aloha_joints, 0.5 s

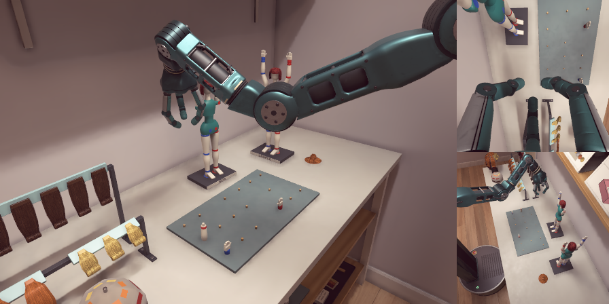R joints -25 56 72 -42 -97 -142, 636 151 301, 7 -15 -99, -84 52 -14, 33, tips 0 -25 152, 21 12 153, -22 13 152. Torso joints 677. Base. Camera -10 674 596, 61 -66 -44, -74 -67 -2
[-0.437, 0.970, 1.255, -0.731, -1.699, -2.481, 0.23, 0.000, -0.025, 0.152, 0.021, 0.012, 0.153, -0.022, 0.013, 0.152, 0.677, 0.000, 0.000, 0.000]

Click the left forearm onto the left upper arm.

[-0.628, 0.754, 1.255, -0.940, -1.803, -2.058, 0.22, 0.000, -0.025, 0.153, 0.021, 0.012, 0.153, -0.023, 0.013, 0.152, 0.677, 0.000, 0.000, 0.000]
